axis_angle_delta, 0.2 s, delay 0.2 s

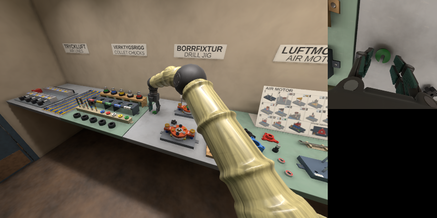R 967 43 40, -1 0 -100, -42 -91 1, 56. Base. Head -2 31. Camera 141 -3 535, 86 -4 -51, -4 -100 0

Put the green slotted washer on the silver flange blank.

position: 0.3 0.1 -0.3; rotation: 0.11 -0.99 -0.01 0.6
base: 0.0 0.0 0.0
head: 0.1 0.0
